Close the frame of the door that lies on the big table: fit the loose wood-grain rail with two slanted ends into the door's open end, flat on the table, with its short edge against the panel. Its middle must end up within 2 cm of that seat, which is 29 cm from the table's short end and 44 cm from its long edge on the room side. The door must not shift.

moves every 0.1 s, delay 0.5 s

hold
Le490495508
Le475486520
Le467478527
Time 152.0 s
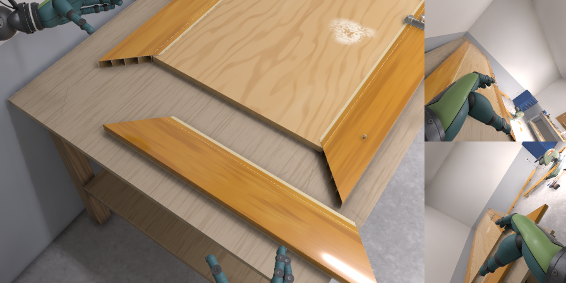C554 R515681322488494599599505513096t515488623i521606624m504606625r487607622l472604602e447668206 L442658451593504463462508408096t515512623i521394624m504394625r487393622l472396602e333697394

L499500501500500500500
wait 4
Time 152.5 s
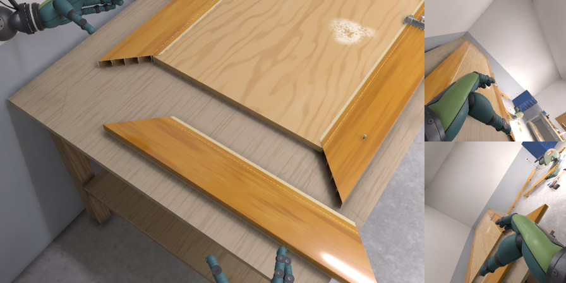C554 R515681322488494599599506513096t515488623i521606624m504606625r487607622l472604602e447668206 L442658451593504462462508408096t515512623i521394624m504394625r487393622l472396602e329695397

R501501502499500499500 L503502498501500501500
R503504505497501498500 L507506493501500503500
R507508509494502497500 L513513485502500505500
R510512512491503496500 L517519477504501507500
R512515516489504495500 L515525471504501509500
R514517519488505494500 L510531466505501511500
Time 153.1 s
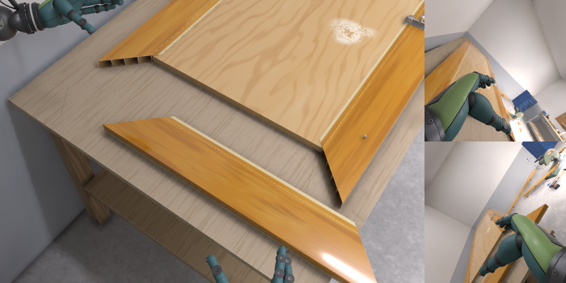C554 R515681322488494599599505513096t515488623i521606624m504606625r487607622l472604602e447668206 L442658451593503463463508408096t515512623i521394624m504394625r487393622l472396602e329695397

R514518519487505494500 L505534464505501512500
R513519519487505494500 L500534465505501511500
R513519519487505493500 L496535465505501511500
R513519519487505493500 L493536465505501512500
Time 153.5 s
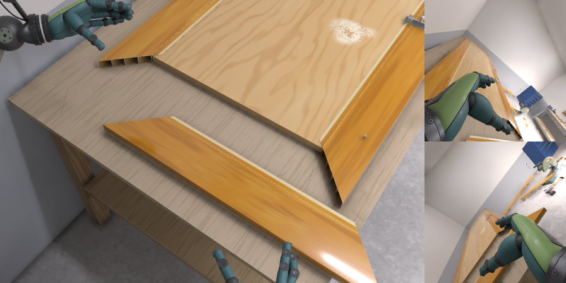C554 R518686327491505599600501509096t515488623i521606624m504606625r487607622l472604602e448671210 L448664444592513462461509408096t515512623i521394624m504394625r487393622l472396602e331697394

R513520518487505494500 L491535467505502511500
R512521518487504494500 L489537467505502511500
R511521518487504494500 L488537468506501512500e483498476
R510521517487505493500 L489536468505501512500e482496482
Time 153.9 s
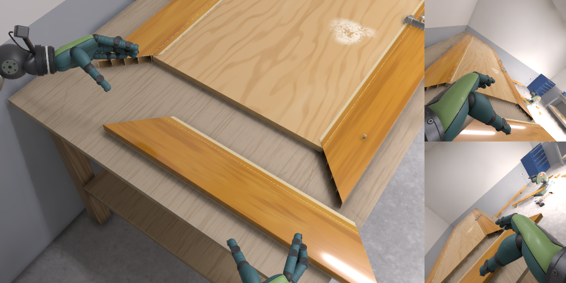C554 R525695335500524597600492502096t515488623i521606624m504606625r487607622l472604602e449680220 L450680428588531463459508409096t515512623i521394624m504394625r487393622l472396602e330700384

R509522517487505493500 L489537470505501511500e482494487
R508523515488505494500 L489537472505502510500e484495487
R507520512490504495500 L491533477504502509500e489496489
R504516509492503496500 L495526483503501507500e493497497
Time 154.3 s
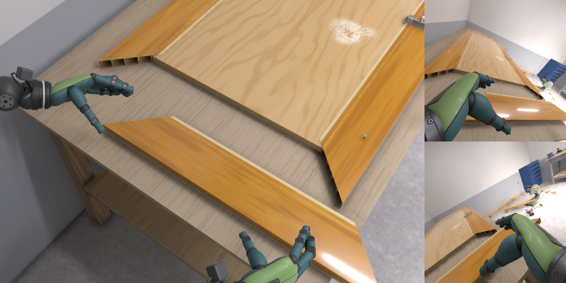C554 R531705343509542590598482498096t515488623i521606624m504606625r487607622l472604602e449688232 L445697413580549465456508411096t515512623i521394624m504394625r487393622l472396602e324701371

R502512505494503497500 L498518489502500505500e496498500
R501507503497502498500 L499511494501500503500
R501503501 L499505497
L500502499500500501500
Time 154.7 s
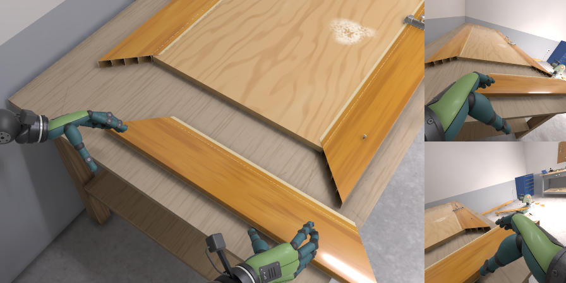C554 R535715350520556580596472496096t515488623i521606624m504606625r487607622l472604602e446695247 L440714400570564468453507412096t515512623i521394624m504394625r487393622l472396602e317699363

hold
hold
R501504500 L501504500
R503509501499500500500 L502508501
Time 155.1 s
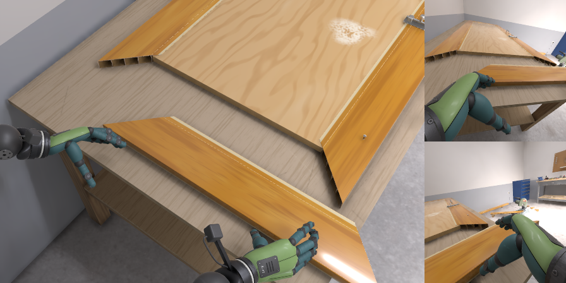C554 R536720352525561575595468495096t515488623i521606624m504606625r487607622l472604602e444698254 L439721396566569469452506412096t515512623i521394624m504394625r487393622l472396602e315698361

R506513505 L504512504
R508516508 L506514507
R510516511 L508513510
R510514511 L509509511
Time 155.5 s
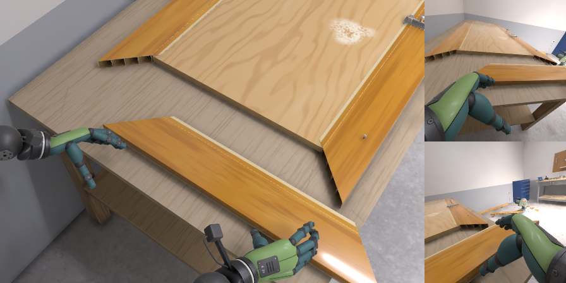C554 R536720352525561575595468495096t515488623i521606624m504606625r487607622l472604602e443698254 L439722396565569469452506412096t515512623i521394624m504394625r487393622l472396602e315698361

R507512508 L508504511
R503510504 L506502508
R497509505 L504501505
R492508508 L502501503
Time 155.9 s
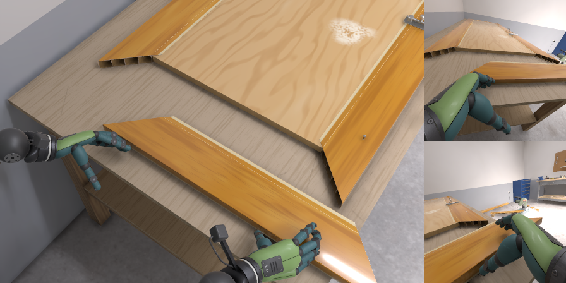C554 R539726354525562574595468495096t515488623i521606624m504606625r487607622l472604602e444698258 L441727398565569469452506412096t515512623i521394624m504394625r487393622l472396602e317699362

R483507515t500501500r497496502l498498502 L501501502
R476506521t500501500r497494502e482507514 L502500503
R473506525r497493502l497496503e479507518 L503500504
R474506525r497492503e478506521 L504500504
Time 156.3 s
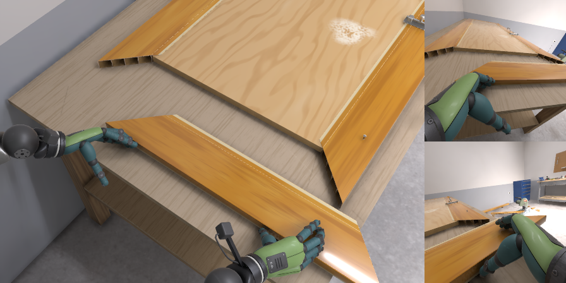C554 R542729357526561575594466495096t515487623i521606624m504606625r490609621l474606601e445698265 L445729402565569469452506412096t515512623i521394624m504394625r487393622l472396602e320700366

R477506524t500499500r498491503l497495503e479505521 L504500505
R481506521r498490503e483503519 L503500505
R485507516r498489503l498495503e488501514 L503500504
R490507510l498494503e493501509
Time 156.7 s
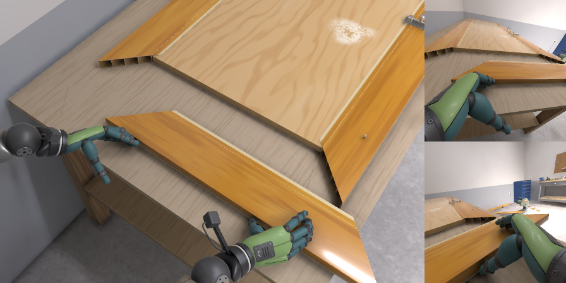C554 R535730364526562574594466495096t516489623i521606624m504606625r488612620l473607601e440700269 L445729403565569469453506412096t515512623i521394624m504394625r487393622l472396602e321700367

R495507505r498489503l498494504e497500503
R496507502501500503500t500501500r498489503l498494504
Rr498489503l498494504
Rr498489503l498495503
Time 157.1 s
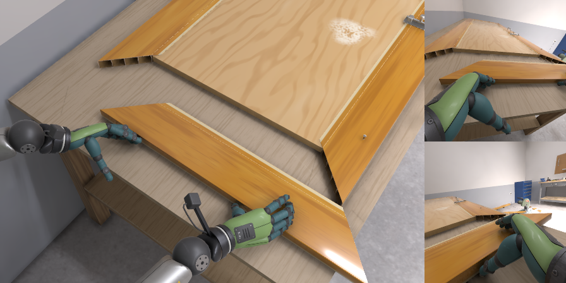C554 R526729373526562574594465495096t515487623i521606624m504606625r488610621l472606601e432702278 L447729405565569469452506412096t515512623i521394624m504394625r487393622l472396602e323701369

R498508501 L501501501
R496509505r498489502 L502501502
R494509510t500501500 L503500504
R491509520t500502500e500498512 L506500508
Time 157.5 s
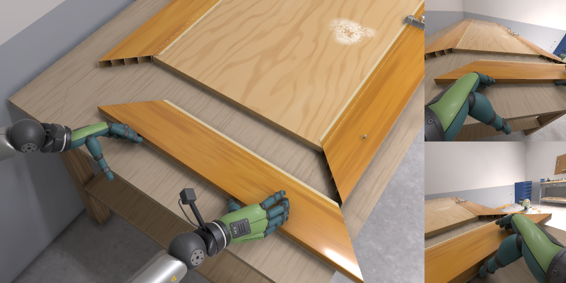C554 R525729375527561574594465495096t515487623i521606624m504606625r488609621l472604602e429702281 L447729406565569469452506412096t515512623i521394624m504394625r487393622l472396602e323701370

R489509527t500503501r498489503e503497515 L509500512
R487509531501499504500e503495518 L510500513
R487509531t501504501l497497502e504495519 L510501514
R488509532t501505501r498488503e506494519 L510501514500499500500
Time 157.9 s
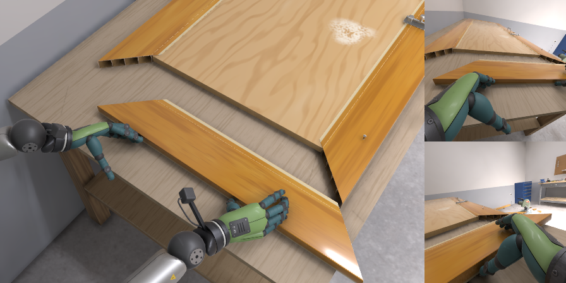C554 R524729376527561574593465495096t515487622i521606624m504606625r488608621l472604603e429702281 L447729406565569469452506412096t515512623i521394624m504394625r487393622l472396602e323701370

R489509533501499504500e508493519 L511500514
R489509532e510492518 L511500514
R490509531t501502500r498487503e512491518 L511501515
R491509529501499504500e512491517 L510500513500499500500
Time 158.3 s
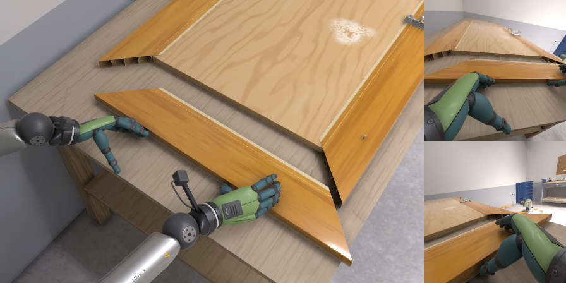C554 R520729387527561574593465496096t515488623i521606624m504606625r488608621l472604602e428701288 L451729411565569469452506412096t515512623i521394624m504394625r487393622l472396602e327701374

R492509525e511491515 L509500511
R494509517r497486504e510493510 L506501508
R496509511e507495505 L504500506
R497509505
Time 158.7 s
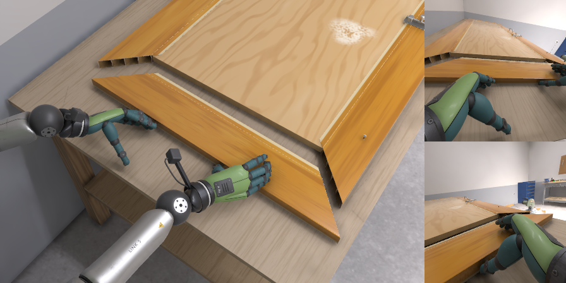C554 R516729401526561575593465496096t515491623i521606624m504606625r488608621l472605602e431698297 L455729417566569470453506412096t515512623i521394624m504394625r487393622l472396602e332702379

hold
Rr497486503
hold
hold
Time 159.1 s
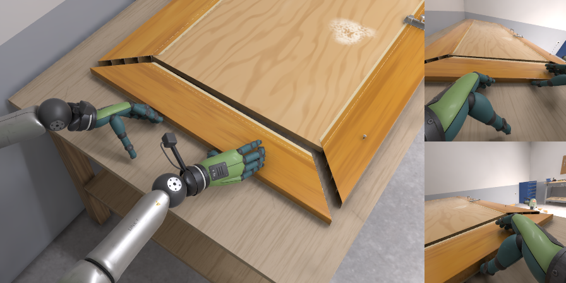C554 R514729409526561575593465497096t515491623i521606624m504606625r488608621l472604602e435694303 L459729422566569470454506411096t515512623i521394624m504394625r487393622l472396602e336701382

hold
Rr497485503l497497501
R499509502l497497501
R500507503501499504500l497497501 L502500502
R502505506e510496501 L505501503500499500500
R505506509501498504500e518492503 L507501505500498500500
R508507510501497504500l497499500e520489506 L508500507500498500500
R509508510r498490502l497502498e518488509 L509500509
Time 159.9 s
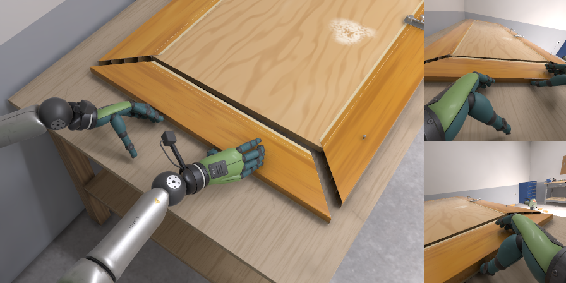C554 R514729410526561575593464497096t515491623i521606624m504606625r488607622l472604603e436694303 L459729422566569471454506411096t515512623i521394624m504394625r487393622l472396602e336701383

R509508510r497491502l497503498e515487511 L508501509
R508508509r497492501l497504497e512488512 L507500509
R506507507r497493501l497504497e510489510 L506501508
R504507505r497494501l498504497e508492507 L505500506
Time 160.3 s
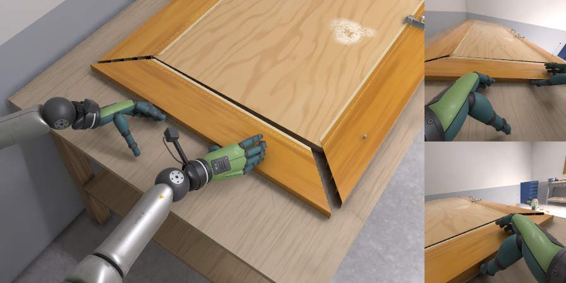C554 R515729413524561575594465498096t515490623i521606624m504606625r487603623l472600605e440692304 L461729424567569472456506411096t515512623i521394624m504394625r487393622l472396602e338702383

R503507503l498503498e506494505 L503500503
Rr497494502l498503498
Rt502502501r496494502l498503497
Rr496495502l498504497
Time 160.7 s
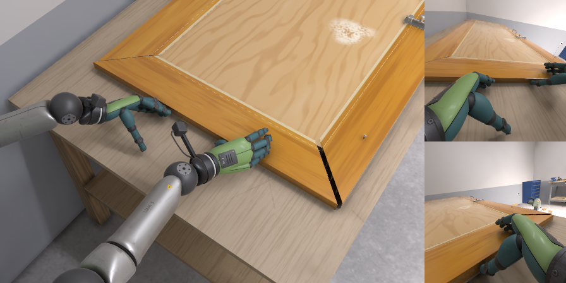C554 R519729417523561576594465499096t515490623i521606624m504606625r488603622l472601604e446687308 L464729427567569472456506410096t515512623i521394624m504394625r487393622l472396602e342702385

Rl499504497
Rt503502501r496495502l499504497
Rt503502500l499504497
Rl498504497
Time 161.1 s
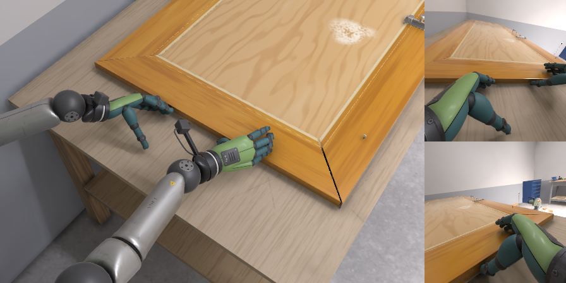C554 R520729418523561576594466500096t515490623i521606624m504606625r488605622l473603603e449685310 L465729428567569472456506410096t515512623i521394624m504394625r487393622l472396602e343701386

Rr496495501l498504497
R500501498t503502501l498504497 L499497499500499500500
R498495494l499503497e501506488 L498493497
R495484486t502502501r496495501l499501499e504512473 L496486491500498500500
R491473479t499498500r498498501l499500500e504516463 L494478486500497500500
R488466471t498496500r501503499l501500500e504516455 L493472480501497500500e496504482
R488465464t498496500r502505499l501501499e506513452 L492471477501497501500e493502489
R489466459 L493470473500496500500e493501490
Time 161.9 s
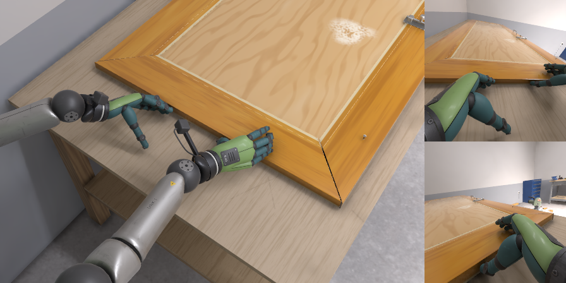C554 R519728418522561576594466500096t517491623i521606624m504606625r486605622l472605602e448685309 L465728428567569473457506410096t515512623i521394624m504394625r487393622l472396602e343701386

R489468458r502503499 L493472472500496500500e493501493
R492476468t499500500e500505467 L495479479500497500500e495500499
R496486480e497503481 L497488487e497499502
R499493490e499501490 L499495494e499500502
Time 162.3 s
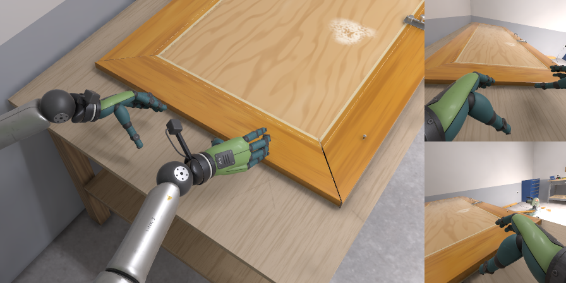C554 R515716408522562576595468499096t516489623i521606624m504606625r485603623l472603603e450691295 L462718421568569476460507408096t515512623i521394624m504394625r487393622l472396602e342703379

Re500500496 L500499498500500500500e500500501
hold
hold
hold
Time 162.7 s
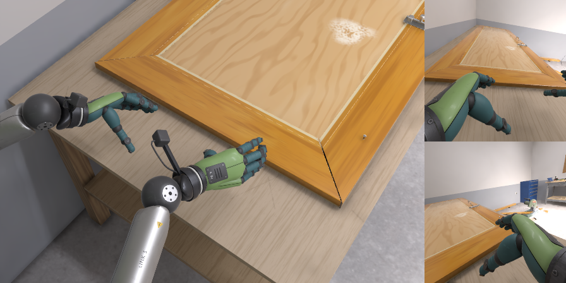C554 R511704392522561576595468499096t515488623i521606624m504606625r487607622l473601604e452695276 L460707411569570480466507406096t515512623i521394624m504394625r487393622l472396602e339703376

hold
hold
hold
hold
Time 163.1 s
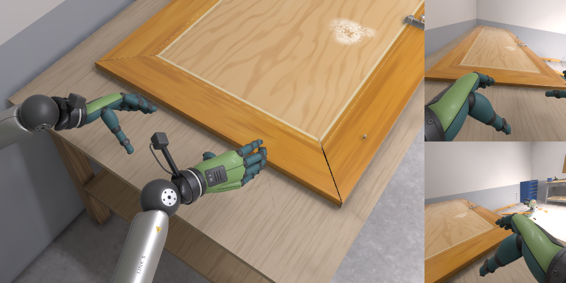C554 R511703390522561576595468499096t515488623i521606624m504606625r487607621l473601604e452695273 L459707410569570480466507406096t515512623i521394624m504394625r487393622l472396602e338703377

hold
hold
hold
hold
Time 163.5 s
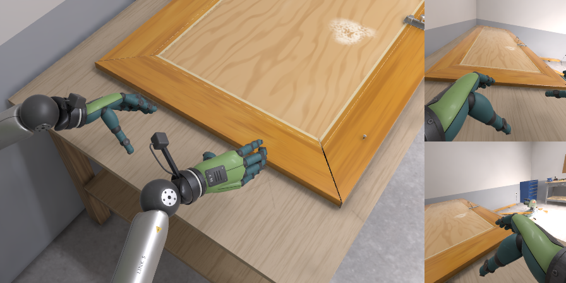C554 R511703390522561576595468499096t515488623i521606624m504606625r487607621l473601604e452695273 L459707410569570480466507406096t515512623i521394624m504394625r487393622l472396602e338703377

hold
hold
hold
hold
